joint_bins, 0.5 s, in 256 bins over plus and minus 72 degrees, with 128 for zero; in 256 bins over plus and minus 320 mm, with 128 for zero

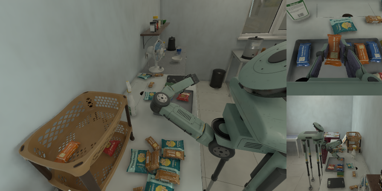R joints 11 111 83 115 112 107 -114, 538 -439 1001, 73 -13 -67, -13 -99 5, 32. Torso joints 619. Base. Camera 456 484 1627, 25 -79 -56, -96 -25 -7

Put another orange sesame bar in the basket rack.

128 129 127 127 127 129 129 66 128 128 128 128
